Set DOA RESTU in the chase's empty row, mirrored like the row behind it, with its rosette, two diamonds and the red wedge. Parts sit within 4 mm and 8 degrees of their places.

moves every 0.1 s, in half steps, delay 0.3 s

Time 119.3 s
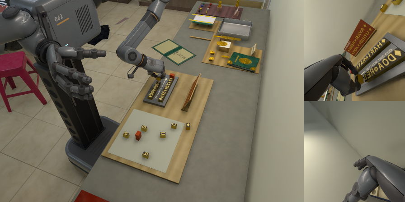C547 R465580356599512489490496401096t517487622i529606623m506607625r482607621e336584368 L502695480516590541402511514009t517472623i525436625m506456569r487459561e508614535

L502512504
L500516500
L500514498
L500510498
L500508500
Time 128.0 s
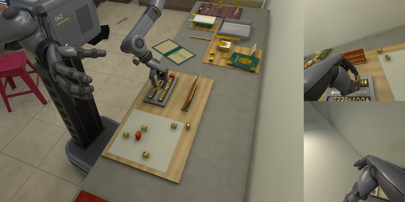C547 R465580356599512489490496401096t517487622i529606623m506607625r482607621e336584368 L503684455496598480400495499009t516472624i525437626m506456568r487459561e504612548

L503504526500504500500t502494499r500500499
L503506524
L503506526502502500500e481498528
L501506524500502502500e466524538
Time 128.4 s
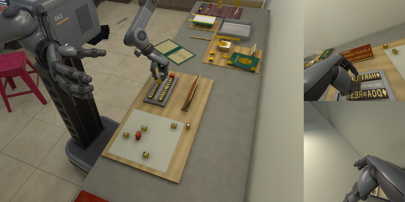C547 R465580356599512489490495401096t517487622i529606623m506607625r482607621e336584368 L503685466495598480400495504009t516472624i525437626m506456568r487459561e499605559

L501506528500504500500e449540550
L505516550500506498500e442512559
L508530570500506498500
L505534564500506500500
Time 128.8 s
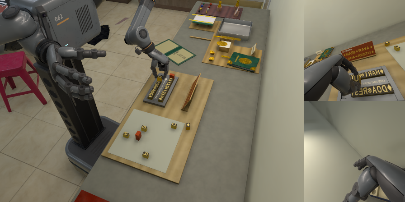C547 R465580356599512489490496401096t517487622i529606623m506607625r482607621e336584368 L503686471493598480400495506009t517472624i525437626m506456568r487459560e492609568

L503530546500506500500
L501522524
L501514508
L500506500
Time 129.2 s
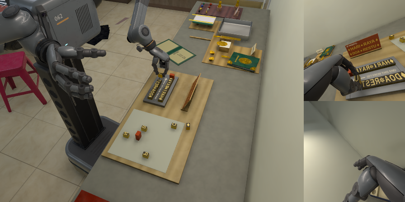C547 R465580356599512489490495401096t517487622i529606623m506607625r482607621e336584368 L505693484493598481401495511009t517472624i525437626m506456568r487459560e484602576

hold
hold
L498504498500498500500
L496508496500496500500
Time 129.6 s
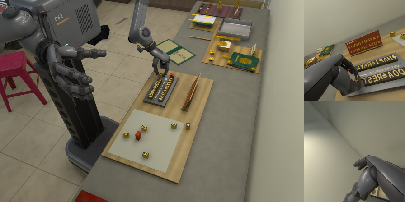C547 R465580356599512489490496401096t517487622i529606623m506607625r482607621e336584368 L505695485493598481401495511009t517472624i525437626m506456568r487459560e483603576

L496514498500496500500
L498518500
L498514498
L500510500
L500510500
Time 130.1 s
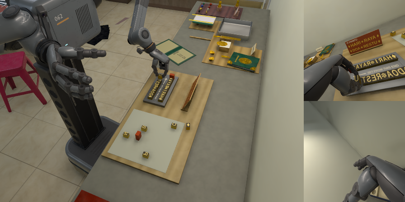C547 R465580356599512489490496401096t517487622i529606623m506607625r482607621e336584368 L504698485494598481401495509009t517472624i525437626m506456568r487459560e484607576

L500508500
L500504500
hold
hold
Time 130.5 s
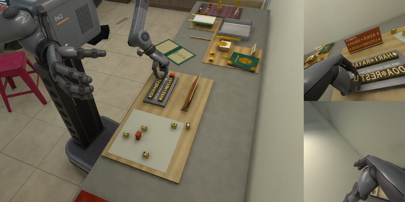C547 R465580356599512489490496401096t517487622i529606623m506607625r482607621e336584368 L504700485494598481401495509009t517472624i525437626m506456568r487459560e484608575

hold
L500502498
L500506496498500500500
L500506496
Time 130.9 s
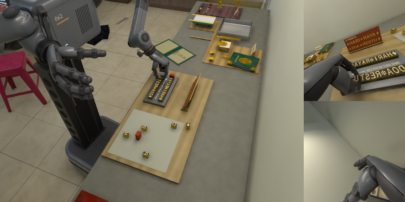C547 R465580356599512489490496401096t517487622i529606623m506607625r482607621e336584368 L504700485494598481401495509009t517472624i525437626m506456568r487459560e484609575

Lt501496499i499505498
Lt501499500i500502500
Lt500501500i500499500
Lt500501500i500498500
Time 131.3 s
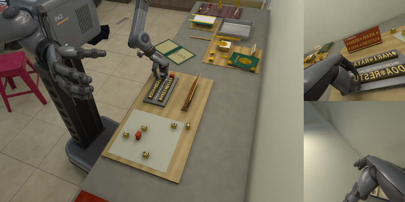C547 R465580356599512489490496401096t517487622i529606623m506607625r482607621e336584368 L504701484494598480401495509009t517472624i525437626m506456568r487459560e484610575

Lt500502500i500498500
Lt500502500i500498500
Lt500505500i501494500m500500501r500500501
Lt500503500m500500504r500501503
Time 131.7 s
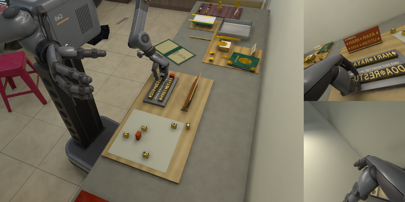C547 R465580356599512489490496401096t517487622i529606623m506607625r482607621e336584368 L504701484494598480401495509011t517474624i525435626m506456568r487459560e484610575

Lt500501500i500497500m500500505r500501505
Lm500500504
Li500501499m500500503r500500503
L500490500
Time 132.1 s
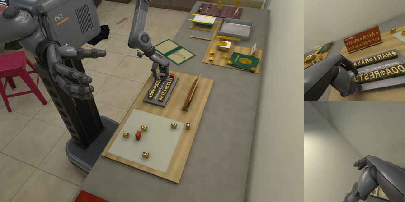C547 R465580356599512489490496401096t517487622i529606623m506607625r482607621e336584368 L504701484493598480401495509018t517478624i526430626m506457571r487460562e484610575

L500478498
L502462496502502500500
L503454490502506500500t500501499i500498500
L507462473506514497500
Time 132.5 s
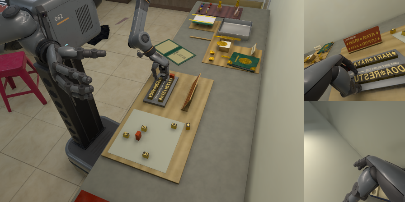C547 R465580356599512489490496401096t517487622i529606623m506607625r482607621e336584368 L504699484493598480401495509017t517477624i526431625m506457575r487460566e484608575

L515476456510520495500t500501500
L522490443511526495500
L525496433513530493500e538536458
L524498429513532491500e541536447
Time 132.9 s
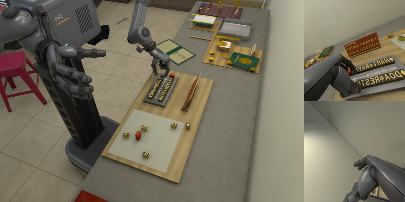C547 R465580356599512489490495401096t517487622i529606623m506607625r482607621e336584368 L506691479494599485402497518018t517478623i526429625m506457575r487460566e486607573

L524498429513532491500
L525498431513532489500
L523498431511532489500
L523498431511532487500
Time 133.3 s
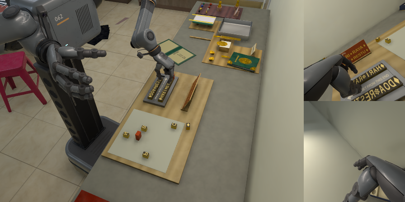C547 R465580356599512489490496401096t517487622i529606623m506607625r482607621e336584368 L511691466497600494408499538019t517478624i526429625m506457575r487460566e495614563

L523498431511532487500
L523500431509532487500
L523500431506534485500e522504445
L521498433506534485500
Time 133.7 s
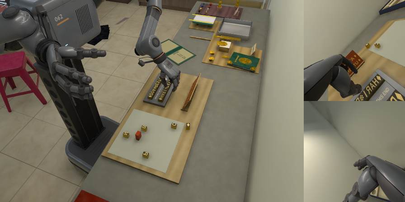C547 R465580356599512489490496401096t517487622i529606623m506607625r482607621e336584368 L517691449507600505422502562019t517478624i526429625m506457575r487460566e501620550

L521498433506532485500
L521500433504532485500
L523500433504532483500
L523498433502532484500
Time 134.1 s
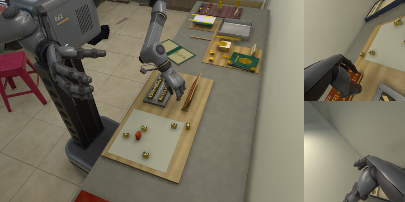C547 R465580356599512489490495401096t517487622i529606623m506607625r482607621e336584368 L522690436518598507438505578019t517478624i526429625m506457575r487460566e505621537

L521500433502532484500
L521504435500532484500e507496451
L522510439500530484500
L518518448498526486500
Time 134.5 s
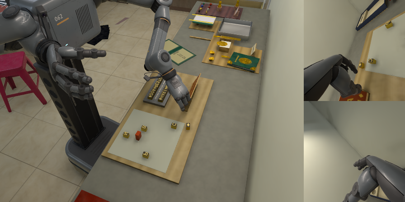C547 R465580356599512489490496401096t517487622i529606623m506607625r482607621e336584368 L527691421531595505460508591019t517478624i526429625m506457575r487460566e508621526

L512528460499520490500
L508524477499514494500
L503518490
hold
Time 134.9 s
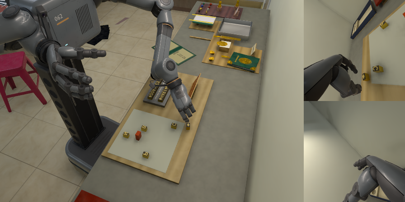C547 R465580356599512489490496401096t517487622i529606623m506607625r482607621e336584368 L532694408541591498482511598019t517478624i526429625m506457575r487460566e508622517

L500502500498500500500
hold
hold
L502508502500500498500
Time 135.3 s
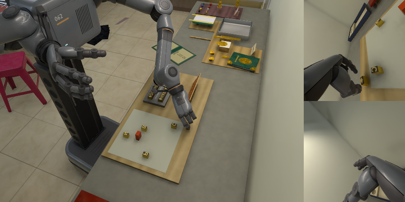C547 R465580356599512489490496401096t517487622i529606623m506607625r482607621e336584368 L533697405543590496486511598019t517478624i526429625m506457575r487460566e507624515

L504518502502500498500
L502522502
L500524502
L500520500
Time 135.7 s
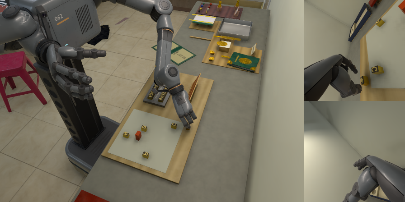C547 R465580356599512489490496401096t517487622i529606623m506607625r482607621e336584368 L533698405544590495486512598019t517478624i526429625m506457575r487460566e506625515

L500512498
hold
hold
L500500502t500497500i500502500
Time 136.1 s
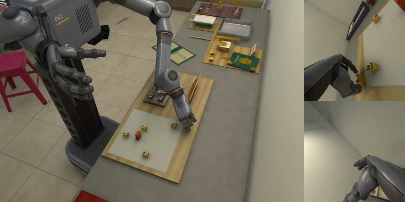C547 R465580356599512489490496401096t517487622i529606623m506607625r482607621e336584368 L533703405544590496486511598019t517478624i526429625m506457575r487460566e505628514

Lt500494500i500504500
Li500504500
Lt500495500i500504500
Lt500496500i500504500
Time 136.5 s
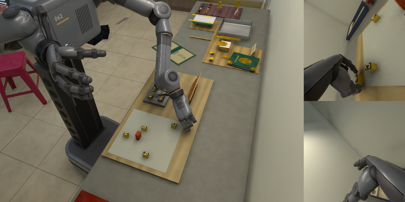C547 R465580356599512489490496401096t517487622i529606623m506607625r482607621e336584368 L533703406544590496487511598014t517474624i525432625m506457575r487460566e505628514

Lt500496500i500504500
Lt500499500i500501500
Lt501496499i500504499m500500499r500500499
L500498500m500500497r500500497
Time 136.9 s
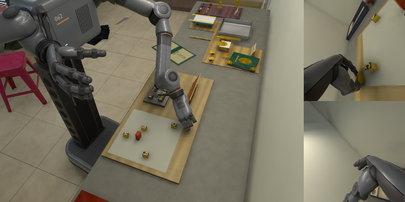C547 R465580356599512489490496401096t517487622i529606623m506607625r482607621e336584368 L533703406544590496486511598009t517471624i525435625m506457575r487460566e505628514

L500490500t501494499i500505499
L498478502m500500497r500500497
L494460515500494500500t500495499m500500497r500500498
L489442529500486500500m500500497r500499498e515468531
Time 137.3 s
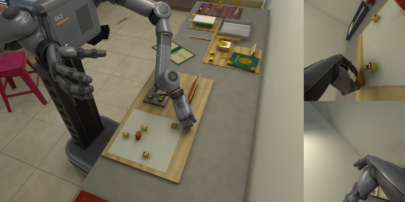C547 R465580356599512489490496401096t517487622i529606623m506607625r482607621e336584368 L533702406544590496486511598008t517470624i525435625m506457572r487460564e505628515

L485432548500478500500e515466543
L479430563500470500500e509470549
L476436571500466500500e503476550
L474448575500466500500e499482546
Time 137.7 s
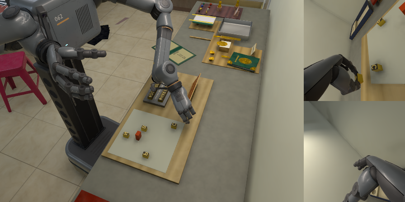C547 R465580356599512489490496401096t517487622i529606623m506607625r482607621e336584368 L531689414544590501474512596008t516470624i525435625m506457569r487459561e508622521

L474468577502464500500e495494543
L474484577502464500500e492500537
L474494575502464500500e492504533
L474500575502464500500e489508531
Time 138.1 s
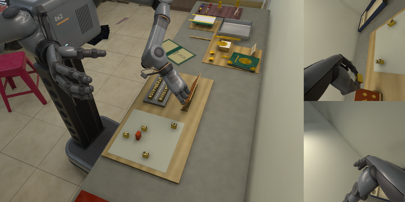C547 R465580356599512489490495401096t517487622i529606623m506607625r482607621e336584368 L525679430542590512450512586008t516470624i525435625m506457569r487459561e508618532

L474502577500464500500e487510530
L474502577500464500500e487508530
L474502577502464500500
L476502577502464500500
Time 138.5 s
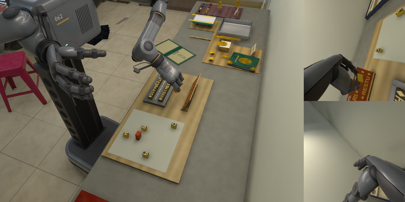C547 R465580356599512489490496401096t517487622i529606623m506607625r482607621e336584368 L520679445539590521432512572008t516470624i525435625m506457569r487459561e505619540

L476504577502464502500
L474510577502462502500
L474520577500462500500
L476532575500464500500e481512526
